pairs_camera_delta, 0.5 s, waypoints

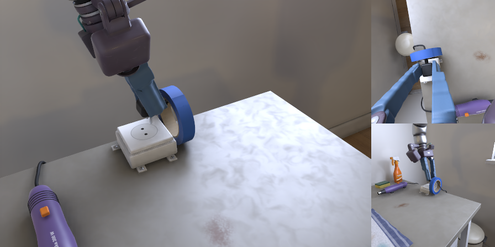R -54 -31 589, 34 70 63, 44 47 -76, 35. Camera 1165, -5 -81 -58

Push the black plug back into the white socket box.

position x=-14 y=+5 z=+3 rotation rx=+0.0 ry=-0.1 rz=+0.1 grip=-10
